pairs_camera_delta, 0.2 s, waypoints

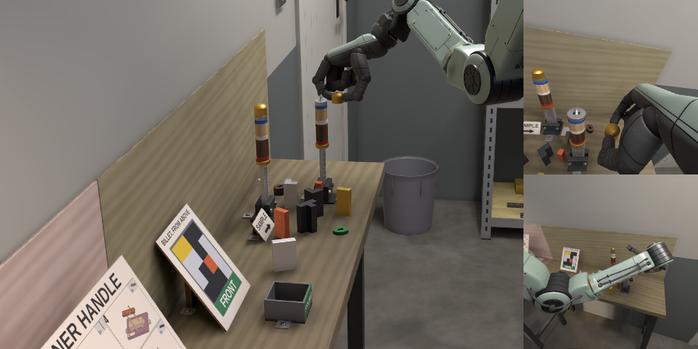R 165 -160 1923, -20 98 1, -83 -17 52, 10, tips 23 35 129, 24 75 131, 8 54 76, -14 51 68. Camera 748, -5 -93 -36

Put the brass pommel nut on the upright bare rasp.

position x=-19 y=-24 z=-39 rotation rx=-1.3 ry=-8.0 rz=-3.1 grip=-10 thumb thumb_x=+0 thumb_y=+8 thumb_z=-4 index index_x=+2 index_y=-11 index_z=-5 middle middle_x=+0 middle_y=+0 middle_z=+0 ring ring_x=+0 ring_y=-1 ring_z=+0
